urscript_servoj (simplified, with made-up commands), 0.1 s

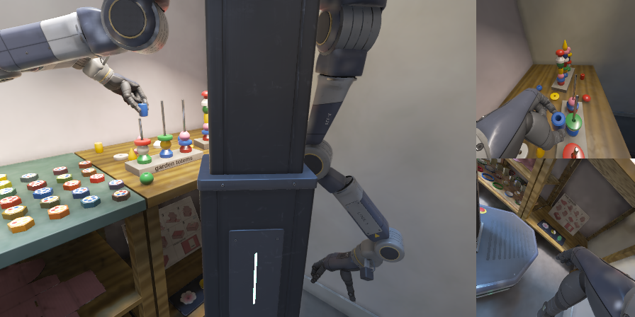R joints -7 6 125 45 4 -77 -168, 103 -289 547, 0 0 -100, 65 76 0, 96, tips 15 -12 123, 21 106 124, 4 106 125, -13 107 122, -28 104 102. L joints 89 77 -85 91 117 -67 -14, 432 327 1054, -17 -50 -85, -95 33 0, 16, tips 14 -24 124, 15 -65 125, 7 -45 62, -10 -43 56, -22 -42 51. Torso joints 642. Base. Camera -475 50 1172, 94 -7 -32, -7 -100 1
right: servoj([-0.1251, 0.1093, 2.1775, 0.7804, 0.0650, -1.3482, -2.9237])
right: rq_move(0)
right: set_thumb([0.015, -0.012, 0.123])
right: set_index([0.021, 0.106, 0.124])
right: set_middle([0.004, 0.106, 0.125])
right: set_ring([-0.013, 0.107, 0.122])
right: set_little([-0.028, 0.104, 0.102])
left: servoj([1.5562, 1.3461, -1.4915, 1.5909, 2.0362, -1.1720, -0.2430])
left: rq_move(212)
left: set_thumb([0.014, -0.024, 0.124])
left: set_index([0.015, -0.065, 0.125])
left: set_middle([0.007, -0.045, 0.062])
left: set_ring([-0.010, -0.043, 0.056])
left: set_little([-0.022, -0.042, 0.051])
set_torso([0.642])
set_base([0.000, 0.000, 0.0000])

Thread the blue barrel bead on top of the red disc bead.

right: servoj([-0.1250, 0.1097, 2.1786, 0.7812, 0.0641, -1.3490, -2.9244])
left: servoj([1.5633, 1.3713, -1.4611, 1.5925, 2.1148, -1.3043, -0.3537])
left: rq_move(253)
left: set_thumb([0.015, -0.038, 0.121])
left: set_index([0.017, -0.051, 0.121])
left: set_ring([-0.010, -0.043, 0.055])
